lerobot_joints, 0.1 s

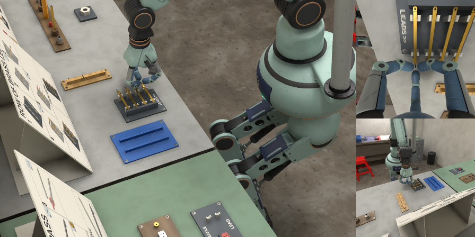R joints -7 22 107 -2 40 23, 444 59 819, 0 0 -100, 97 -25 0, 10, tips 0 -13 133, 11 6 133, -11 7 133. Torso joints 174. Camera 615 1378 2005, -15 -69 -71, -98 18 4
{"j1.pos": -7.2, "j2.pos": 22.3, "j3.pos": 107.2, "j4.pos": -2.2, "j5.pos": 39.9, "j6.pos": 23.0, "grip.pos": 7, "thumb_x.pos": 0.0, "thumb_y.pos": -12.8, "thumb_z.pos": 133.0, "index_x.pos": 11.5, "index_y.pos": 6.2, "index_z.pos": 132.7, "middle_x.pos": -11.2, "middle_y.pos": 6.6, "middle_z.pos": 132.7, "t1.pos": 173.7}

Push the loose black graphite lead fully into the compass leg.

{"j1.pos": -5.0, "j2.pos": 22.4, "j3.pos": 107.0, "j4.pos": 4.6, "j5.pos": 40.5, "j6.pos": 16.1, "grip.pos": 7, "thumb_x.pos": 0.0, "thumb_y.pos": -12.7, "thumb_z.pos": 133.0, "index_x.pos": 11.8, "index_y.pos": 6.5, "index_z.pos": 132.8, "middle_x.pos": -11.5, "middle_y.pos": 6.7, "middle_z.pos": 132.7, "t1.pos": 173.7}
